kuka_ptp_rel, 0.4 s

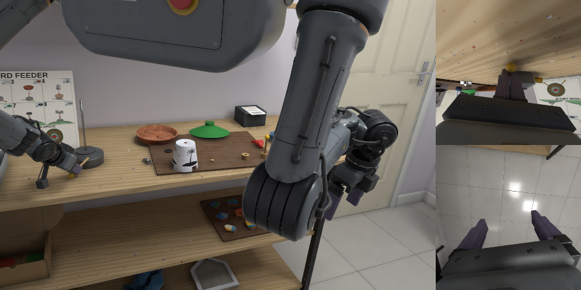R joints -27 -5 8 127 54 -99 57, 248 -309 135, 9 13 -99, 87 -48 2, 94. L joints -50 19 19 98 -9 -6 17, 225 491 28, 70 16 -70, -6 99 16, 7. Torso joints 589. Base. Camera -509 -285 576, 85 34 -40, 39 -92 7

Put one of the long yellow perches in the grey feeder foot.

R: PTP_REL {A1 0.04, A2 0.05, A3 -0.01, A4 -0.01, A5 -0.01, A6 -0.03, A7 0.05}
L: PTP_REL {A1 -2.38, A2 -0.78, A3 2.12, A4 9.21, A5 -3.21, A6 -18.52, A7 7.69}
L: GRIP(0.0)
